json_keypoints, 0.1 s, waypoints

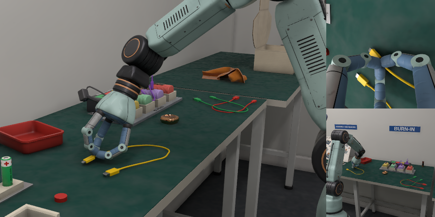R 484 144 15, 19 50 -84, -31 -78 -54, 0, tips 0 -6 132, 8 3 133, -8 3 133. Base. Camera -41 950 381, 40 -88 -26, -91 -42 3
{"arm": {"points": [461.1, 83.6, 115.6, 487.6, 151.9, 20.0, 481.4, 136.3, 9.2], "thumb": [0.0, -6.2, 131.5], "index": [7.9, 3.5, 132.8], "middle": [-8.0, 3.2, 132.9]}, "base": [0.0, 0.0, 0.000]}

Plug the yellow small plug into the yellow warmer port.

{"arm": {"points": [458.5, 76.4, 141.2, 485.4, 144.7, 45.7, 479.3, 129.0, 34.9], "thumb": [0.0, 3.9, 124.6], "index": [-8.2, -4.5, 119.9], "middle": [8.1, -4.7, 120.0]}, "base": [-0.5, 0.0, 0.000]}
